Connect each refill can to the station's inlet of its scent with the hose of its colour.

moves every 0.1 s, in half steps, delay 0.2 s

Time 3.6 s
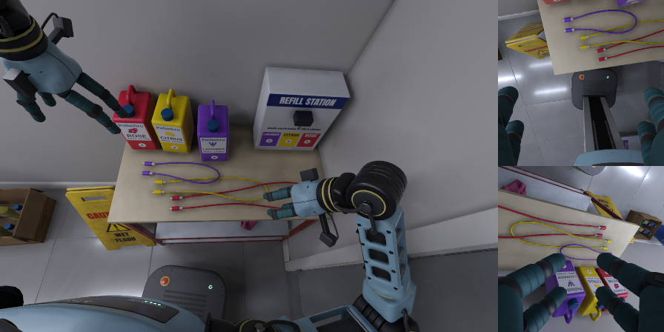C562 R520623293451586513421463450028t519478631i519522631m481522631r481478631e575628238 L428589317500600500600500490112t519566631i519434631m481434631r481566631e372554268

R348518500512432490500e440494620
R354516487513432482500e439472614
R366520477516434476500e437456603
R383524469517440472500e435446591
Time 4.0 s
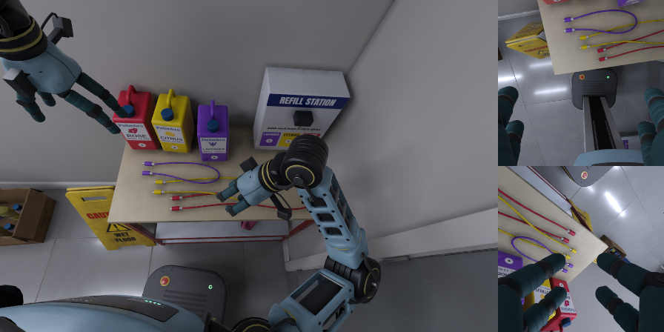C562 R494627294453588497448470420028t519478631i519522631m481522631r481478631e565628260 L428589317500600500600500490112t519566631i519434631m481434631r481566631e372553268

R402528464515446468500e437438577
R424530466516452466500e437434565
R442532469516458466500e447436550
R459532475515464468500e451440539
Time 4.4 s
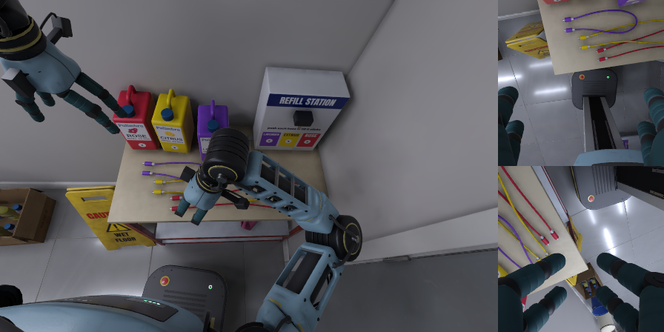C562 R475632288474596493475486404028t519478631i519522631m481522631r481478631e553617276 L428589317500600500600500490112t519566631i519434631m481434631r481566631e372553268

R473530479513470472500e455446527
R484526485510478475500e469456519
R490520488509484481500e473468514
R495514493506490487500e485476508
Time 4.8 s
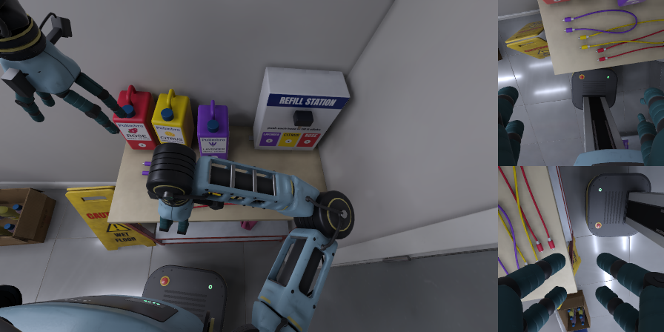C562 R470637285494600497493497400028t519478631i519522631m481522631r481478631e545607282 L428589317500600500600500490112t519566631i519434631m481434631r481566631e372553268

R499506496503494492500e491490505
hold
hold
hold
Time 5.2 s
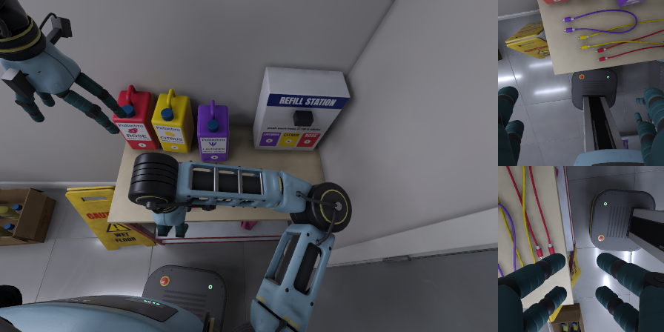C562 R469639284500600500498500400028t519478631i519522631m481522631r481478631e542604283 L428589317500600500600500490112t519566631i519434631m481434631r481566631e372553268

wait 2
B502500501
B503500502
B504500504
B504500504
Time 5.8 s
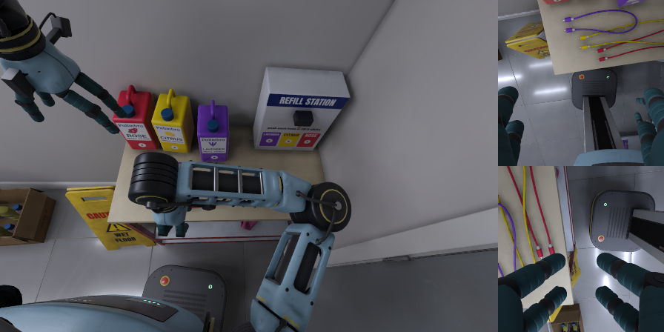C562 R469639285500600500498500400028t519478631i519522631m481522631r481478631e542605284 L428589317500600500600500491112t519566631i519434631m481434631r481566631e372553269

B505500505
B506500505
B507500506
B508500507
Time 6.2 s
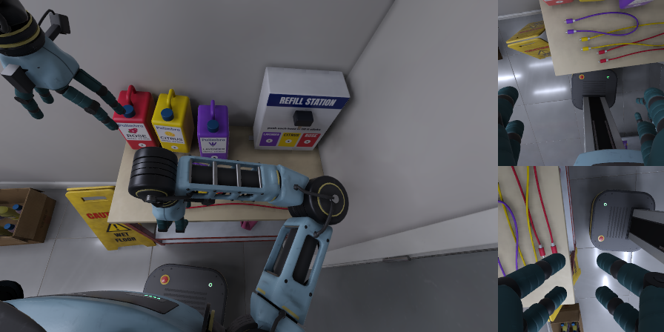C562 R468639287500600500500500400028t519478631i519522631m481522631r481478631e542605287 L426589319500600500600500492112t519566631i519434631m481434631r481566631e371553269

B509500508
B510500508
B510500508
B510500509
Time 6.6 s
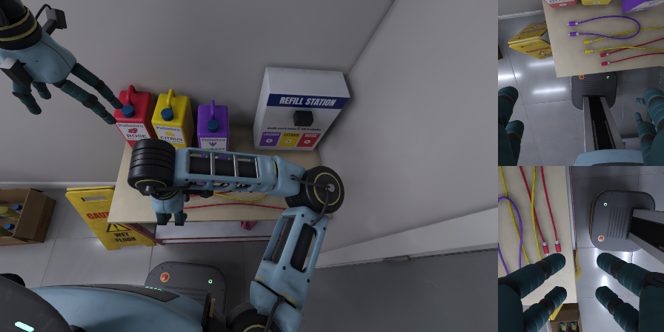C562 R467639292500600500502500400028t519478631i519522631m481522631r481478631e540605293 L424589322500600500600500494112t519566631i519434631m481434631r481566631e370553272

B510500509
B510500509
B511500509
B511500510
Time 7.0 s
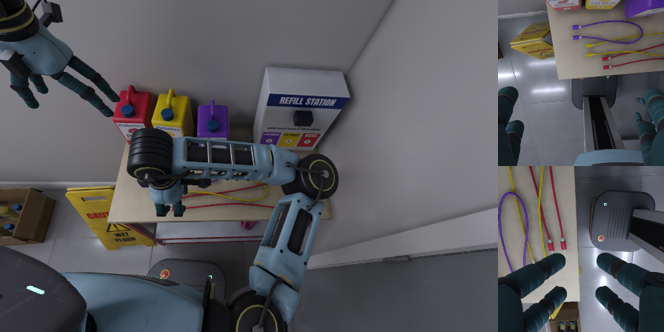C562 R465639296500600500505500400028t519478631i519522631m481522631r481478631e538605300 L422589326500600500600500497112t519566631i519434631m481434631r481566631e369553274

B511500510
B511500509
B511500509
B510500509
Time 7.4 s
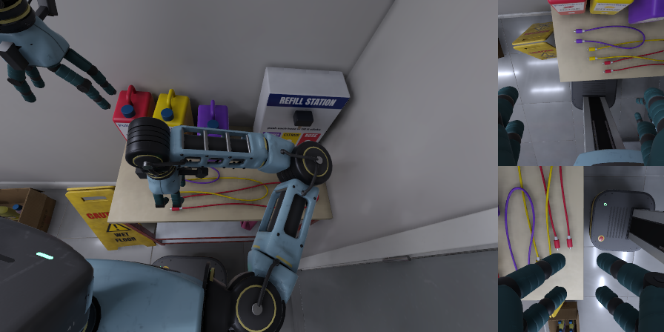C562 R463639302500600500507500400028t519478631i519522631m481522631r481478631e536605307 L419589330500600500600500500112t519566631i519434631m481434631r481566631e368553276

B509500508
B509500508
B508500507
B508500507
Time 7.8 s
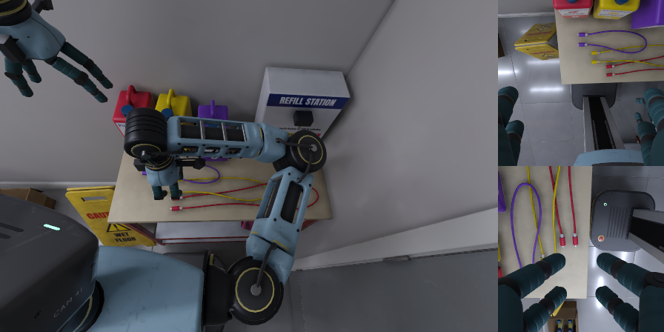C562 R461639306500600500510500401028t519478631i519522631m481522631r481478631e534605313 L416589333500600500600500502112t519566631i519434631m481434631r481566631e366553278

B507500506
B506499506
B505499505
B505500504
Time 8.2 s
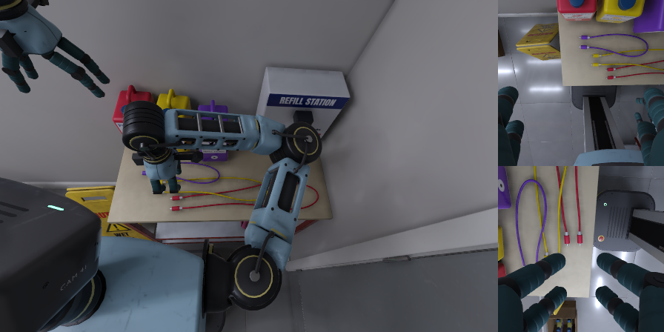C562 R460639309500600500512500401028t519478631i519522631m481522631r481478631e533605318 L414590336500600500600500504112t519566631i519434631m481434631r481566631e366553279

B504500502
B503500502
hold
hold
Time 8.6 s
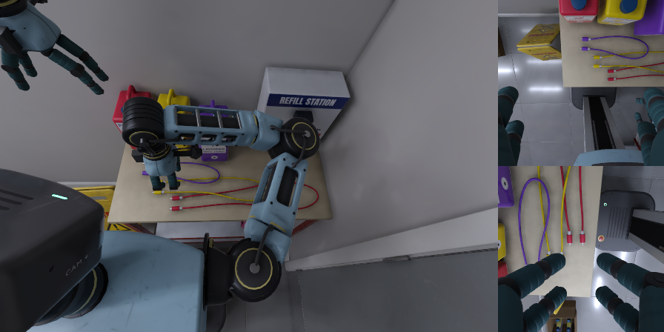C562 R459639311500600500513500401028t519478631i519522631m481522631r481478631e532605320 L413589337500600500600500505112t519566631i519434631m481434631r481566631e365553280

hold
hold
hold
hold
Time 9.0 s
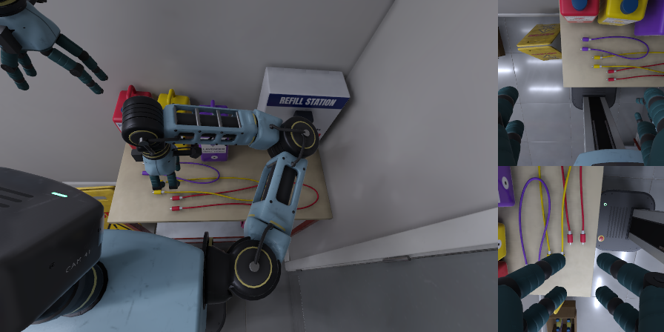C562 R459639311500600500513500401028t519478631i519522631m481522631r481478631e532604320 L413589337500600500600500505112t519566631i519434631m481434631r481566631e365553280

hold
hold
hold
hold
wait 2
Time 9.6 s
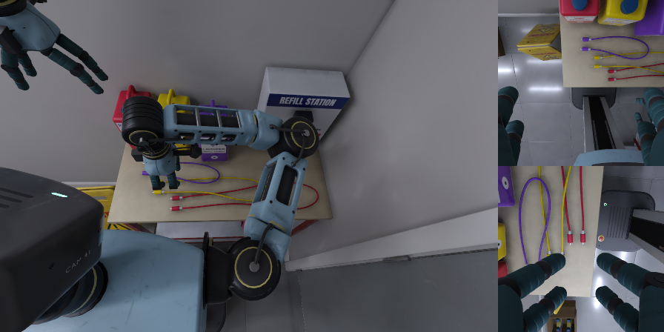C562 R459639311500600500513500401028t519478631i519522631m481522631r481478631e532605320 L413589337500600500600500505112t519566631i519434631m481434631r481566631e365553280

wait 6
R501524496e507494497
R501550496e511500496
R501582496e513518496
R499600496
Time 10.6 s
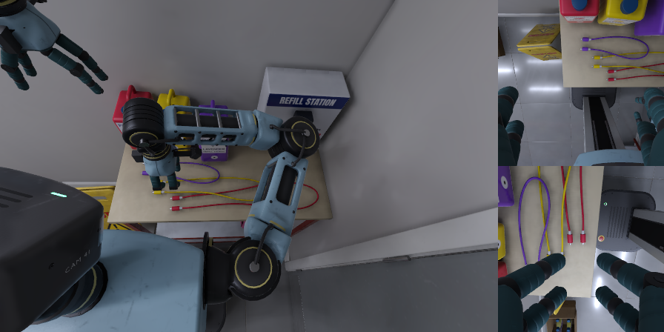C562 R459643311500600500513500401028t519478631i519522631m481522631r481478631e533604320 L413589337500600500600500505112t519566631i519434631m481434631r481566631e365553280

R499612494
R499614494
R499616494
R499616494
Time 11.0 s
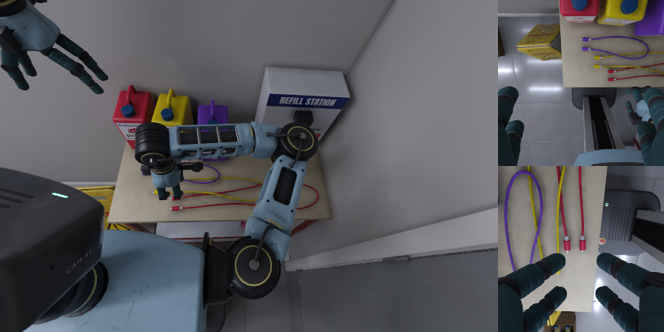C562 R459662310501600499513499401028t519478631i519522631m481522631r481478631e534612320 L413589337500600500600500505112t519566631i519434631m481434631r481566631e365554280

R499610494502502502500
R499600494
R501582496
R501564496
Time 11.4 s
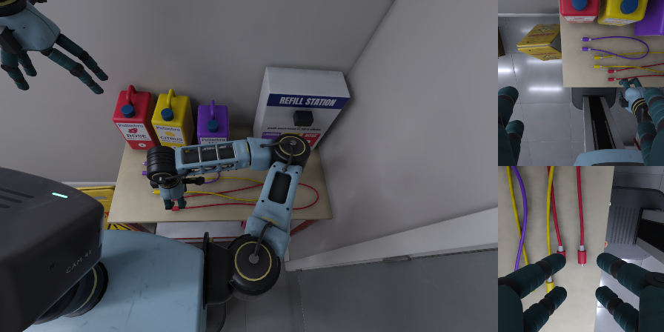C562 R458682310500600499512499401028t519478631i519522631m481522631r481478631e534622318 L413589337500600500600500505112t519566631i519434631m481434631r481566631e365554280

R500540498
hold
hold
hold
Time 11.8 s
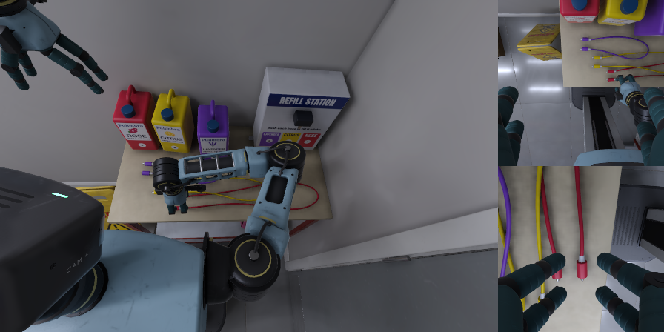C562 R458691310500600500512500401028t519478631i519522631m481522631r481478631e534626318 L413589337500600500600500505112t519566631i519434631m481434631r481566631e365554280

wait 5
R500522498
R498546498500498500500
R496564497
R496568497500496500500
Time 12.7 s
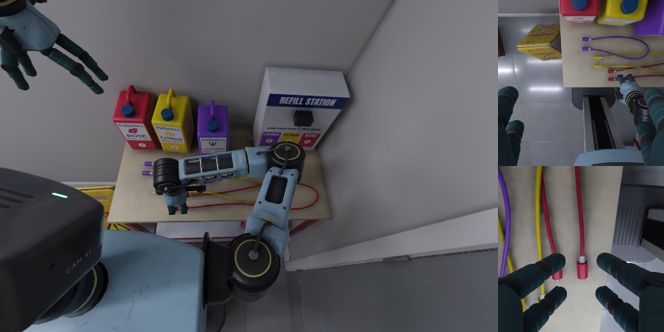C562 R458693309500600500512500401028t519478631i519522631m481522631r481478631e533627317 L413589337500600500600500505112t519566631i519434631m481434631r481566631e365554280

R499562496e488522496
R501554496
R500540498
R500530498
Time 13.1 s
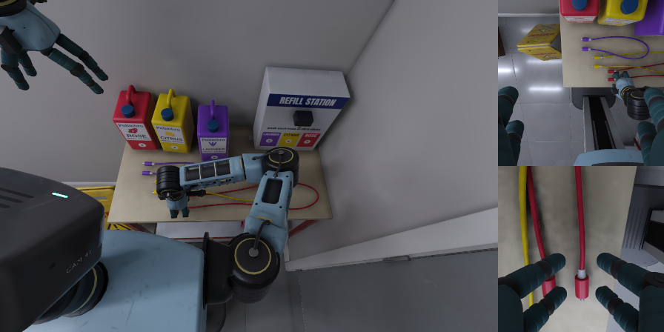C562 R458704309500600499514499401028t519478631i519522631m481522631r481478631e531632316 L413589337500600500600500505112t519566631i519434631m481434631r481566631e365554280

R500518498
hold
hold
Rr500501500
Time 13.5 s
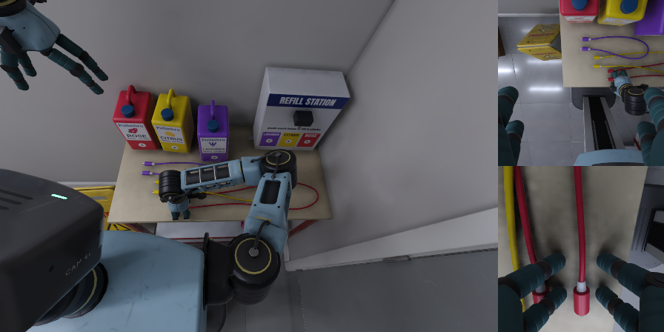C562 R458708309500600500514500401028t519478631i519522631m481522631r481477631e531633316 L414589336500600500600500505112t519566631i519434631m481434631r481566631e365553281

hold
Rt500505500i500495500m500495500r500505500
R500514498
R500512498
